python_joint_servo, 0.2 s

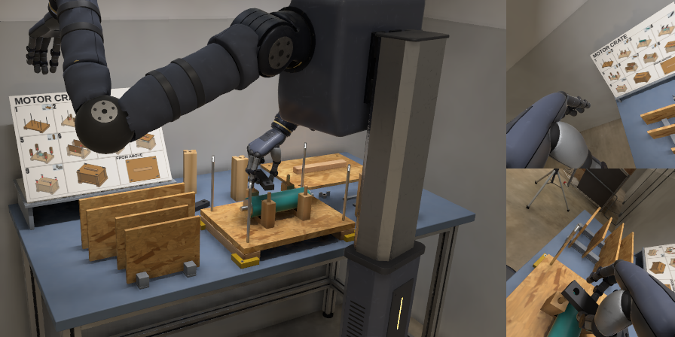R joints 50 46 -95 127 40 -44 13, 305 -44 174, 0 0 -100, 24 97 0, 35, tips 16 24 124, 23 90 128, 5 58 125, -10 43 56, -22 42 51. L joints 12 66 27 119 71 -100 17, 427 446 495, 0 0 -100, -100 0 0, 96, tips 15 12 123, 21 -106 124, 4 -106 125, -13 -107 122, -28 -104 102. Torso joints 848. Base. Camera -689 988 737, 66 -66 -35, -69 -72 4
right.servo_j([0.879, 0.811, -1.660, 2.213, 0.690, -0.774, 0.221])
right.gripper.move(0.035)
right.move_thumb(0.016, 0.024, 0.124)
right.move_index(0.023, 0.090, 0.128)
right.move_middle(0.005, 0.058, 0.125)
right.move_ring(-0.010, 0.043, 0.056)
right.move_little(-0.022, 0.042, 0.051)
left.servo_j([0.218, 1.158, 0.467, 2.074, 1.243, -1.752, 0.293])
left.gripper.move(0.096)
left.move_thumb(0.015, 0.012, 0.123)
left.move_index(0.021, -0.106, 0.124)
left.move_middle(0.004, -0.106, 0.125)
left.move_ring(-0.013, -0.107, 0.122)
left.move_little(-0.028, -0.104, 0.102)
torso.move(0.848)
base.move(0.000, 0.000, 0.000)

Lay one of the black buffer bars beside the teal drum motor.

right.servo_j([0.910, 0.810, -1.689, 2.194, 0.752, -0.732, 0.135])
right.gripper.move(0.020)
right.move_thumb(0.013, 0.040, 0.119)
right.move_middle(0.005, 0.043, 0.117)
right.move_ring(-0.011, 0.043, 0.056)
right.move_little(-0.021, 0.042, 0.051)
